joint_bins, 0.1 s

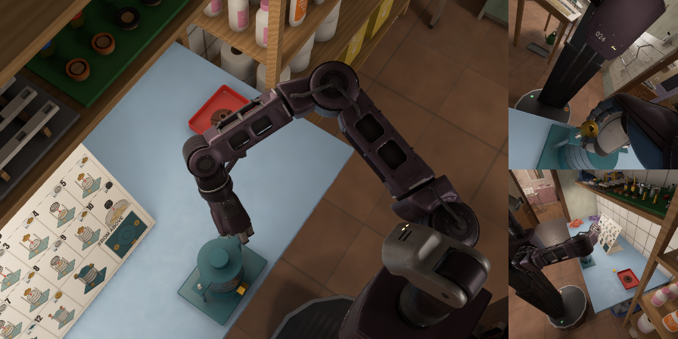R joints 104 21 -110 91 141 -80 -100, 396 -4 199, 0 0 -100, -93 38 0, 22, tips 12 22 104, 20 57 105, 5 56 105, -8 36 47, -18 35 43. Torso joints 681. Base. Camera 160 277 1305, 24 -33 -91, -81 -59 1

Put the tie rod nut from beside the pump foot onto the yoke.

128 128 127 128 128 128 128 21 128 128 128 128 128 128 128 128 128 128 128 128 128 128 128 128 128 128 128
